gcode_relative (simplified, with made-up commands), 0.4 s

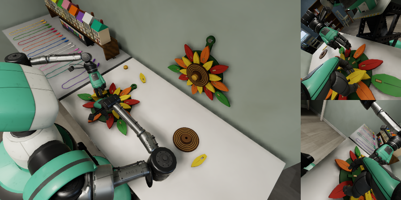R 326 90 76, -2 1 -100, -6 100 1, 52, tips 15 13 125, 24 80 126, 7 80 125, -10 41 64, -22 40 57. L 401 244 65, 1 -1 -100, 28 96 -1, 31, tips 15 -21 125, 24 -66 125, 6 -67 125, -10 -43 56, -22 -42 51. Base. Camera 163 -450 855, 43 44 -79, 71 -70 0

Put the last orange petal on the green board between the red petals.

T1 G91 G1 X35.2 Y-89.4 Z0.3 A-0.3 B-0.5 C-2.7 S51.8
T1 M100 (little) -0.3 -0.1 1.6
T2 G91 G1 X-45.4 Y-51.7 Z-11.3 A0.1 B0.1 C1.3 S16.4
